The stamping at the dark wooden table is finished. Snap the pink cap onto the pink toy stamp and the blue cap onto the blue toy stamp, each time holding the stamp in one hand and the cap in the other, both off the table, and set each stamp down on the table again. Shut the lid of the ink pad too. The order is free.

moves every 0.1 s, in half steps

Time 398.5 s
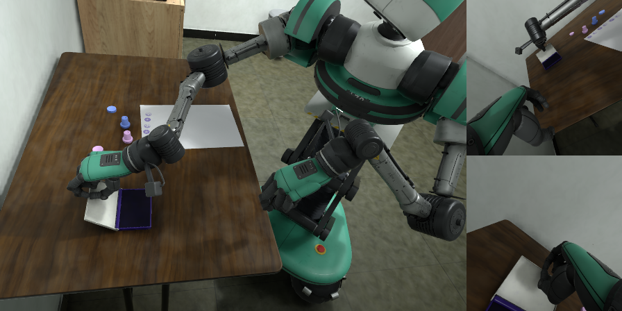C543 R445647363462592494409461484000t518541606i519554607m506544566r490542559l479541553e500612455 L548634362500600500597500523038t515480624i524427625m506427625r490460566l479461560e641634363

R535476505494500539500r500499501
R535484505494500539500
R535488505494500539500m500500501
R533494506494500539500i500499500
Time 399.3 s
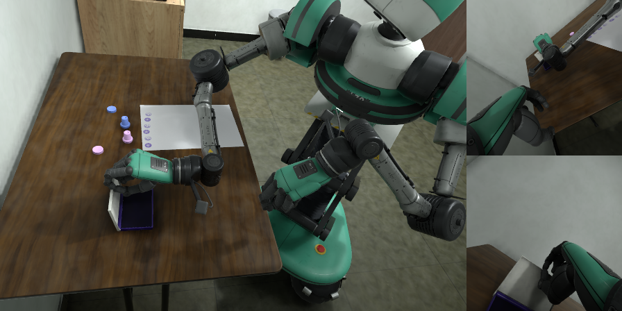C543 R456641365421559486442419490000t518541605i519554607m506544567r490541560l478541555e502618458 L548634362500600500597500523038t515480624i524427625m506427625r490460566l479461560e641634363

R514510504
R515510505
R515512505
R510512502t500498500i500499499m500500502r500500501l501499501
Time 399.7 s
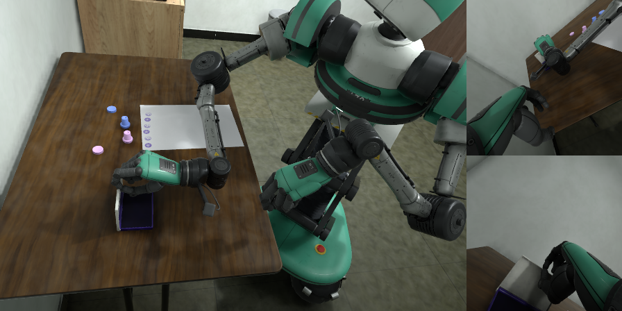C543 R460641365419557486444418491000t518541605i519556608m506544568r490541561l478541555e503619458 L548634362500600500597500523038t515480624i524427625m506427625r490460566l479461560e641634363

Rt500494501i500503500m500499504r500500502l501498503
Rt499491501i499505500m500499504l500499504
Rt500493501m500499504r500500502
Ri500502500m500500502r500500502l500500502
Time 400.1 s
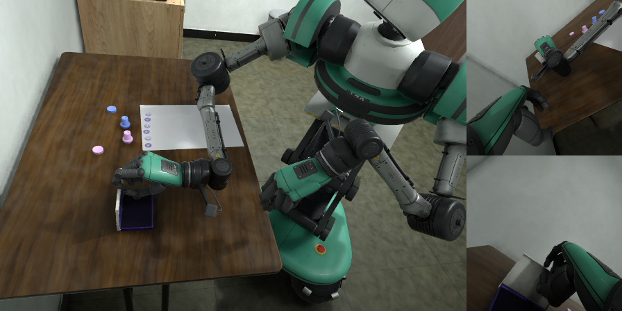C543 R461642365419557486443418490004t517534606i518562608m507543572r490541563l478539558e503620458 L548634361500600500597500523038t515480624i524427625m506427625r490460566l479461560e641634363

R497502501502500496500t500496500i500503500m500501502
R491502500503500484500i500503500r500500502
R486502498507500470500t500497500i499503500e489484504
R484504497508500462500t500496500i499504500r500499501e488480501
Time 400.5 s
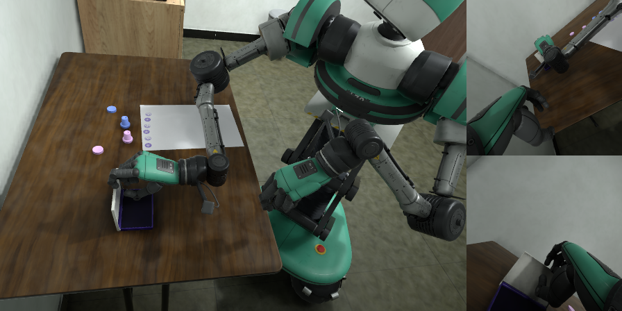C543 R459643365426566487435425489010t518530606i518566608m507544574r490541565l478539559e502618459 L548634362500600500597500523038t515480624i524427625m506427625r490460566l479461560e641634363

R486506498507502459500r500499501
R489508500507502459500t499495500i499504499
R492508499507500459500t499496500
R494510499507500459500t499496500i500502499
